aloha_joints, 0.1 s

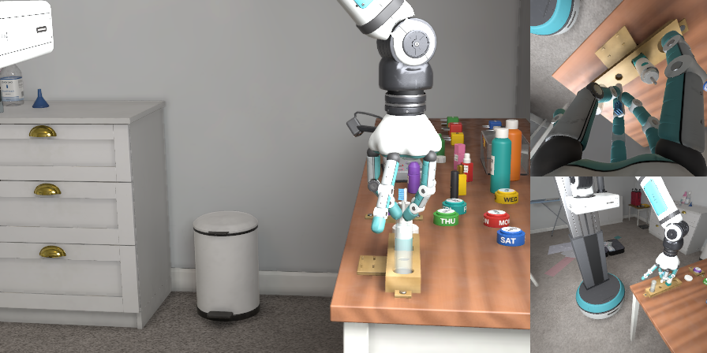R joints -12 68 70 0 42 23, 690 130 100, 0 0 -100, 98 -20 0, 2, tips 0 -9 145, 90 -29 144, 6 8 146, -5 7 146, -100 -32 140. Torso joints 861. Base. Camera 478 -1100 433, 0 98 -22, 100 -1 -2
[-0.201, 1.180, 1.226, 0.003, 0.736, 0.405, 0.01, 0.000, -0.009, 0.145, 0.090, -0.029, 0.144, 0.006, 0.008, 0.146, -0.005, 0.007, 0.146, -0.100, -0.032, 0.140, 0.861, 0.000, 0.000, 0.000]

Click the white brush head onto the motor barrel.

[-0.208, 1.098, 1.265, 0.002, 0.780, 0.462, 0.07, 0.000, 0.014, 0.128, 0.090, -0.029, 0.144, -0.008, -0.011, 0.130, 0.008, -0.011, 0.131, -0.100, -0.032, 0.141, 0.861, 0.000, 0.000, 0.000]
